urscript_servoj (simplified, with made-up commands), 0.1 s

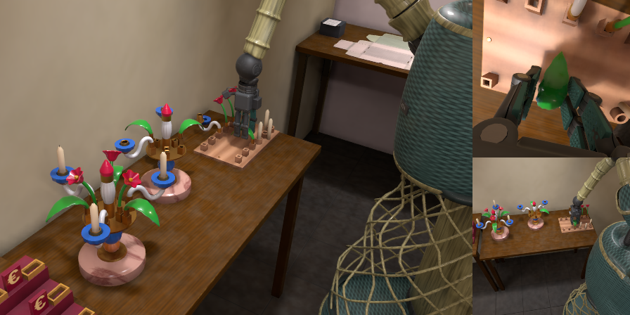R joints 132 17 9 118 -46 -23 65, 629 -240 63, -3 4 -100, -47 -88 -2, 41. Torso joints 664. Base. Camera 726 1263 885, -4 -85 -53, -100 0 8
servoj([2.3059, 0.2986, 0.1538, 2.0578, -0.7976, -0.3982, 1.1347])
rq_move(162)
set_torso([0.664])
set_base([0.000, 0.000, 0.0000])

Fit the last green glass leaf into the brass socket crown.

servoj([2.3037, 0.2980, 0.1528, 2.0572, -0.8000, -0.3956, 1.1357])
set_torso([0.665])
set_base([0.000, 0.000, 0.0003])
